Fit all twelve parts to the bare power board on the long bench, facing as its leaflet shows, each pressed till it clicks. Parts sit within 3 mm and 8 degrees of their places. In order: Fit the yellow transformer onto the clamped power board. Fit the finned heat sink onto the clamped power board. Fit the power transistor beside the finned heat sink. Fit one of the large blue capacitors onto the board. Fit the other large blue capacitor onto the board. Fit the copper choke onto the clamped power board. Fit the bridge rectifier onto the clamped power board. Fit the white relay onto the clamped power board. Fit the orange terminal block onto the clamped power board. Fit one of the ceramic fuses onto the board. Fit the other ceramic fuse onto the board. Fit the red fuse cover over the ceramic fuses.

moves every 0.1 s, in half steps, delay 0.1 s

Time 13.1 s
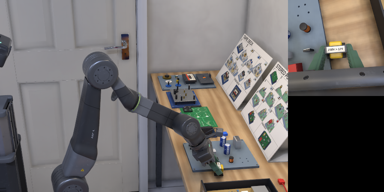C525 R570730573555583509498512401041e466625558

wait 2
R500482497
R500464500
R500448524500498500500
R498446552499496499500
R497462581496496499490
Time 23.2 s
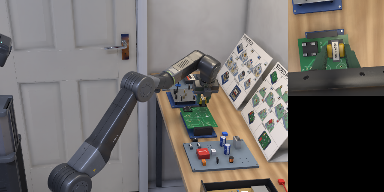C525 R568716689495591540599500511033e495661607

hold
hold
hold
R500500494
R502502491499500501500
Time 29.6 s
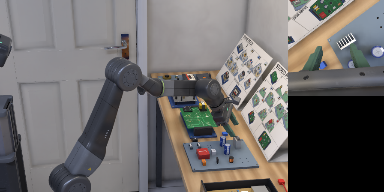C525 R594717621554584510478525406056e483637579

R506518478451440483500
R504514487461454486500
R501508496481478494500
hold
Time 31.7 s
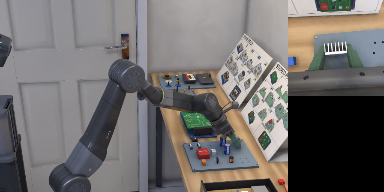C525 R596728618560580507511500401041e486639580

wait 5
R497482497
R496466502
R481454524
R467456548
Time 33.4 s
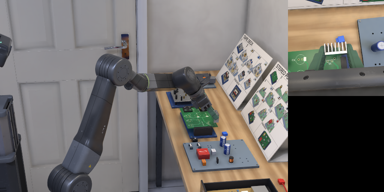C525 R575714653560580506510500400041e473637592

R497520503
hold
hold
R497500497
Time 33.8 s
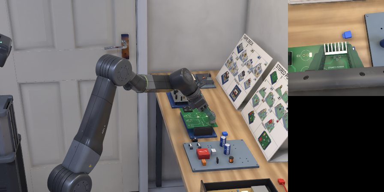C525 R574717654560580506510500400041e474638592

hold
R499502499
R500506497
R500508497
R500508497
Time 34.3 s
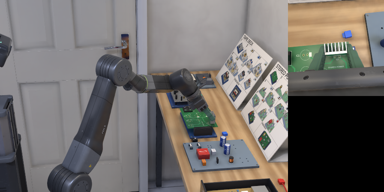C525 R574718654560580506510500400041e474638593

R499512499
R497514497
R497510497
hold
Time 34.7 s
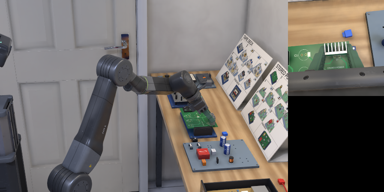C525 R574719654560580506510500400041e474639593

hold
R501516499499500504500
R504524498
R503526497500500506500
hold
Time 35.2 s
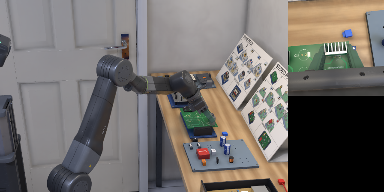C525 R575720654560580506510500401041e475639593

R503524497
hold
R503522497
R500510497500502500500
R497498497500502497500
R496494496
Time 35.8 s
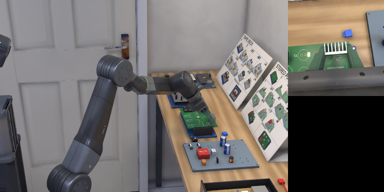C525 R575720654560580506510500400041e474639593

hold
hold
R496494496501500499511
hold
hold
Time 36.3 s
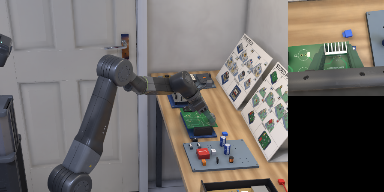C525 R575720654560580506510500401041e474639593

hold
hold
hold
R499492499
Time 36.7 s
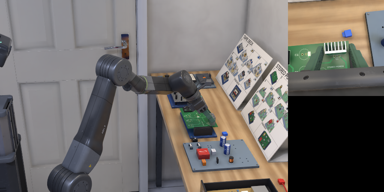C525 R574719654560579506510500401052e474638593

R499472499
R498450490499500504478
R496432478498500511500
R495442449499500516500
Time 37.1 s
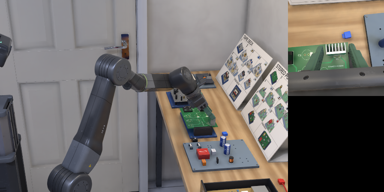C525 R574713654559580506510500400052e473637591

R493480415499500516500
R492514393498500514500
R491528387498500514500
R491532387498500517500
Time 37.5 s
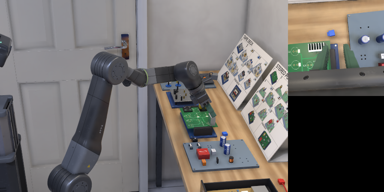C525 R573708638550586505510500401030e470632582

R493532388498500517500
R493532388497500516500
R491532387497498516500
R490532389499498516500
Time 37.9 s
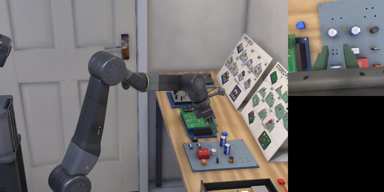C525 R571715611538592504511500401030e470628570

R492534393498500514500
R493536413496500513500
R494536444498500511500
R496528469498500509500
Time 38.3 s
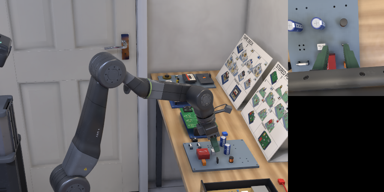C525 R570721593530595504511500401030e471628565

R498514487499500504500
R498504496
hold
hold
R497514497
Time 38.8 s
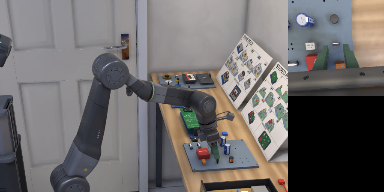C525 R569725589526597503511500401030e473629565

R497526497500502500500
R497532497
R497528497
R499516499
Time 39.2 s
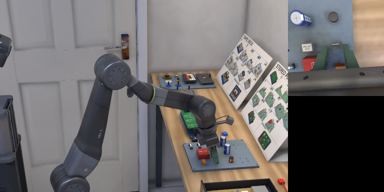C525 R569730589526597503510500401030e475629566

hold
hold
R498502496500500500470
hold
hold
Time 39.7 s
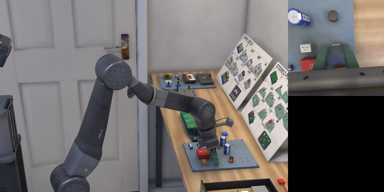C525 R569732589526597503510500401030e475630566

hold
hold
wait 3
R499484499
R499464504
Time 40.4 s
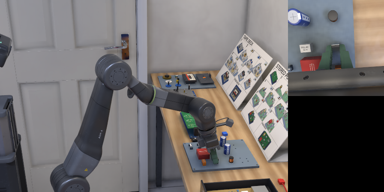C525 R569730589526597503510500401015e475630566

R497450527
R497446557
R496454582
R498462595
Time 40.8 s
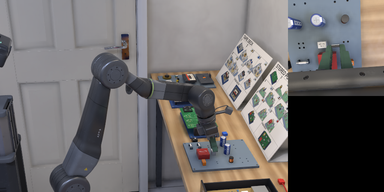C525 R568720600526597502510500401015e472629568

R497466599
R497466599
R497468599
R497468599
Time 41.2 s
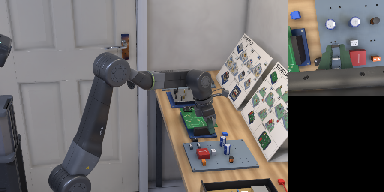C525 R568712622526597502510499401015e474632577

R495468601
R495470601
R495480601
R495496595
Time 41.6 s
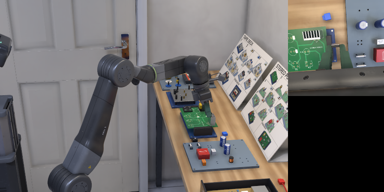C525 R568706644526597502510499401015e477638589

R496536564
R499572528
R499572504
R500550497
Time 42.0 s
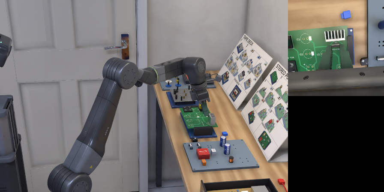C525 R568717654526597502510500401015e480643595

R498526496
hold
hold
hold
hold
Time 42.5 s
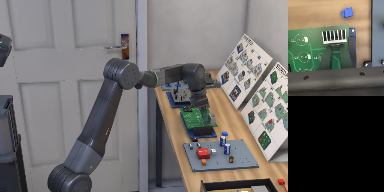C525 R568721653526597503511500401015e480643595

hold
R501502499
R504502498
R504504498
R501504499
R499506499
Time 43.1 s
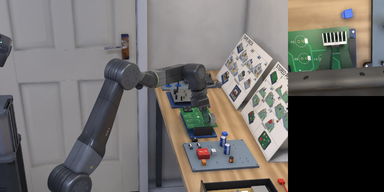C525 R568721654526597502510500401015e481644596

R497508497
R498512496
R497516497
R497514497
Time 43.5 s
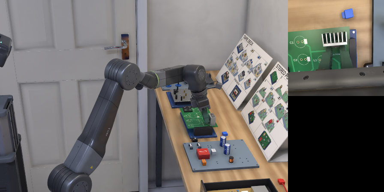C525 R568722653526596503511500401015e481644596

hold
hold
hold
R500518497499500504500
R500524497500500506500
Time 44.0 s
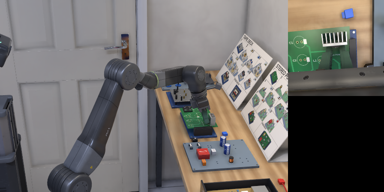C525 R568723654527596503510500401015e481644596

R500524497
hold
hold
R497508497499500501500
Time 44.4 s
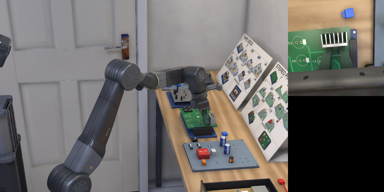C525 R569724654526597503511500401015e482644596

R497500497500500500500
R497498497
hold
hold
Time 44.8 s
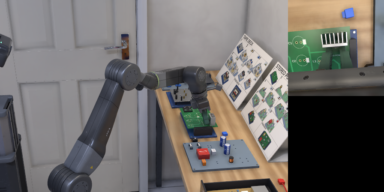C525 R569724654526597503511500401015e481644596

R497500497
R497502497500500500510
R497502497500500500505
hold
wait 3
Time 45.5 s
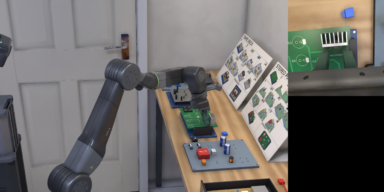C525 R568724654526597503511500401020e481644596

R500498497
R500484497
R499468499
R499446499501500496500
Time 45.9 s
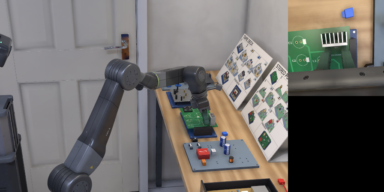C525 R568723653526597503511500401020e481644596

R501432493501500490519
R511440473502500483500
R521464449503500476500
R532490426503500476500
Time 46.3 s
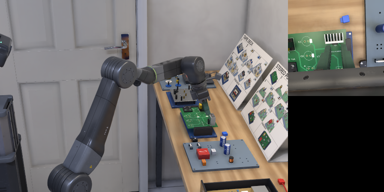C525 R570709650534594504511500401028e476638590

R532508413502500480500
R535520408502500483500
R535522410502498483500
R531526418502500480500
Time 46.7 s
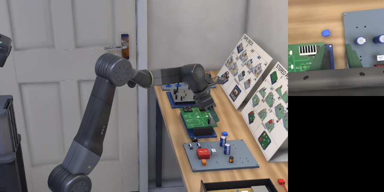C525 R578711632548588506511500401039e474633580

R528530431502500480500
R515534460502500483500
R506532484501500490500
R499520499
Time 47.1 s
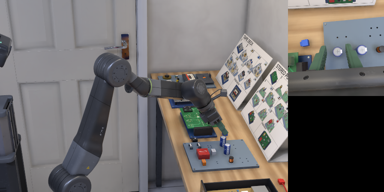C525 R583718620558581507511500401039e474632577

R499508499501500499500
R497500497
hold
hold
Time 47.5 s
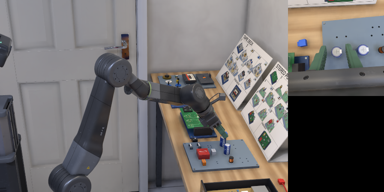C525 R583720621559580507511501401039e474632577

hold
R500516497
R499534499499500499500
R500542500
R499536499500500500500
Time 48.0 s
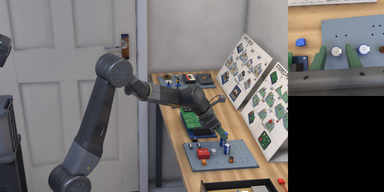C525 R583724621560580506511500401039e476633578

R500522497
hold
R499500499
R499500499500500500461
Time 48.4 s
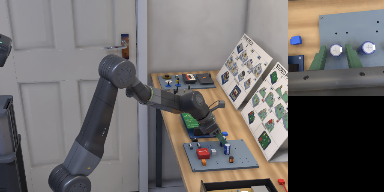C525 R583728621559580506511500401039e478634579

hold
R500502497
hold
hold
hold
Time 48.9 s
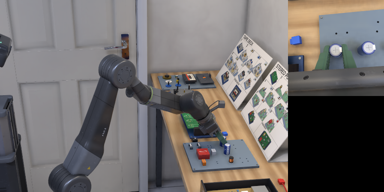C525 R583728621559580506511500401023e478634579

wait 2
R497484497
R497464497
R499436499
R497420503
R493422529
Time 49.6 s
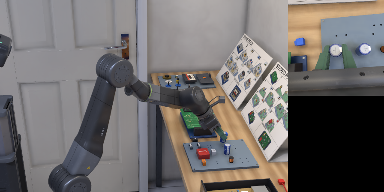C525 R583721621559580506511500401023e475632577

R486438560
R483462584
R481476593
R480484597
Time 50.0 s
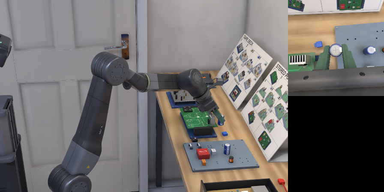C525 R580707632559580506511500401023e472632580

R480484597
R480486597
R480488597
R477496597
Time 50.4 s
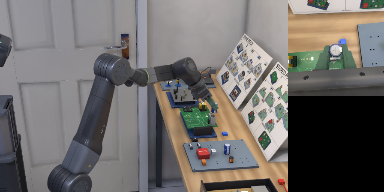C525 R576704654559580506511499401023e473637590

R479508592
R486538563
R493566532
R496566507
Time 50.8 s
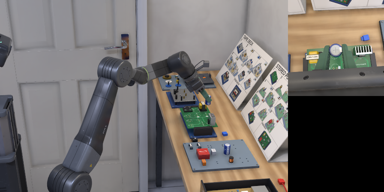C525 R573708673559580506511499401023e475645603

R497548500
R497522497
hold
R498500496
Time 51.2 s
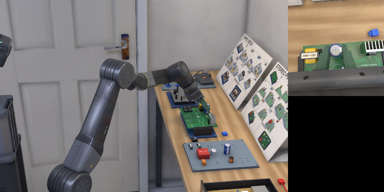C525 R572717674559580506511500401023e476646604

hold
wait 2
R499504499
R499506499
R500508497500502500500
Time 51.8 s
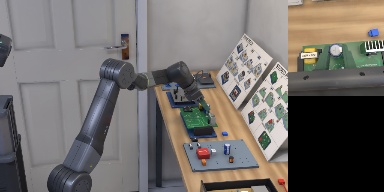C525 R572717674559580506511500401023e476646604

R498508496
R497512497
R497516497
hold
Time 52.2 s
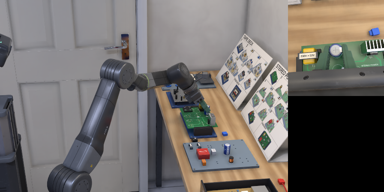C525 R573719674560580506510500401023e476647605

R497514497
hold
hold
R501518499499500504500
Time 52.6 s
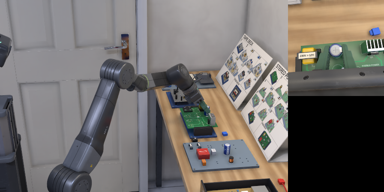C525 R573719674560580506510500401023e476647605

R503524497
R503524497
R503518497500500503500
hold
hold
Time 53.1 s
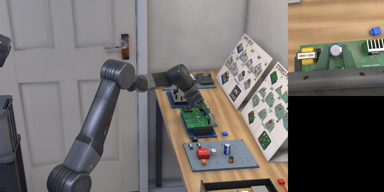C525 R573720674559580506510500401023e476647605

R500508497
R497500497500500500500
R497498497
hold
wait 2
